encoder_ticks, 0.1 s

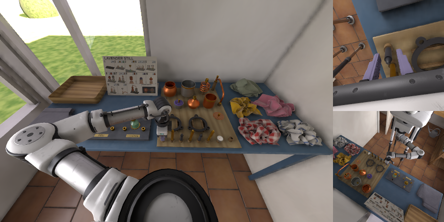R joints -73 96 94 137 -91 -83 26, 567 30 68, 0 1 -100, 100 1 0, 36. Torso joints 582. Base. Camera 249 2 612, 68 2 -74, 3 -100 0
1215,3137,3120,3606,1013,1099,2346,36,582,0,0,2048

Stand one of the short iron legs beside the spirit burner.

1217,3134,3126,3606,1020,1102,2345,0,582,0,0,2048
